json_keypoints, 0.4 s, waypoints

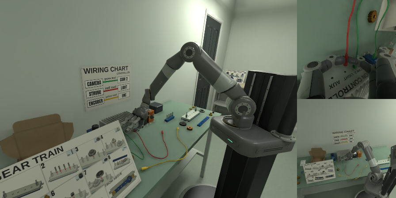R 600 -263 58, 47 33 -82, 64 52 57, 4, tips 0 -16 157, 30 103 173, 0 12 159, -30 108 170. Base. Camera 703 565 563, -23 -92 -31, -97 23 3
{"arm": {"points": [544.4, -302.7, 156.2, 592.7, -269.2, 50.8, 608.1, -256.7, 64.6], "thumb": [0.0, -15.6, 157.0], "index": [30.3, 103.1, 173.3], "middle": [0.0, 11.8, 159.1], "ring": [-30.3, 108.2, 170.2]}, "base": [0.0, 0.0, 0.000]}

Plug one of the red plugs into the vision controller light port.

{"arm": {"points": [554.0, -303.5, 147.9, 605.6, -268.5, 44.8, 618.1, -258.2, 56.6], "thumb": [0.0, -4.3, 150.6], "index": [30.3, 108.5, 169.5], "middle": [0.0, -5.6, 148.6], "ring": [-30.3, 108.1, 170.4]}}
